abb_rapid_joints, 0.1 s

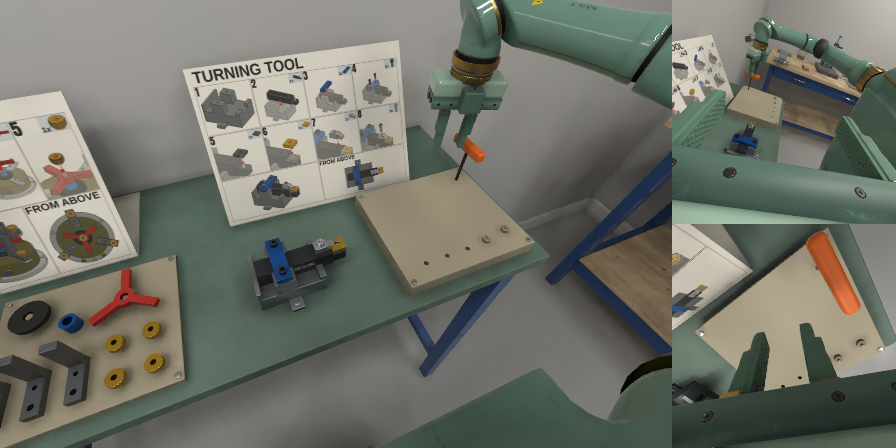R joints 100 59 -94 81 -123 110 9, 521 -411 132, -1 1 -100, -38 -93 0, 32. L joints 34 57 1 113 -65 86 -64, 393 227 355, 5 -100 -7, -99 -5 12, 110. Torso joints 360. Base. Head -21 50. Camera 130 -28 482, 60 -23 -76, -36 -93 0
T_ROB_R: MoveAbsJ [99.7,58.5,-93.7,80.5,-122.9,109.7,8.8], vmax, fine, tool0;
T_ROB_R: g_MoveTo 31.8;
T_ROB_L: MoveAbsJ [34.3,56.6,1.1,112.8,-65.3,86.0,-64.3], vmax, fine, tool0;
T_ROB_L: g_MoveTo 110.0;
Set_torso [359.7];
Set_base [0.0,0.0,0.0];
Set_head [-21.3,49.8];

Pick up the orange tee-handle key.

T_ROB_R: MoveAbsJ [100.6,58.3,-95.9,72.5,-121.5,108.0,-10.8], vmax, fine, tool0;
Set_base [0.0,-0.1,0.0];
